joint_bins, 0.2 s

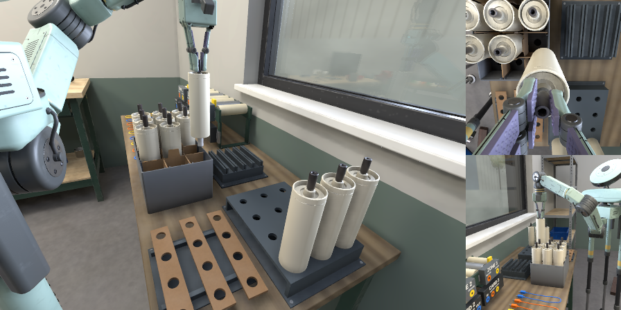R joints -31 123 61 88 54 115 66, 608 -174 357, 0 0 -100, 63 -77 0, 13. Torso joints 604. Base. Camera -2 -407 403, 88 18 -44, 22 -97 5

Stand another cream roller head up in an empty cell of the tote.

115 125 127 133 129 127 137 0 127 128 128 128
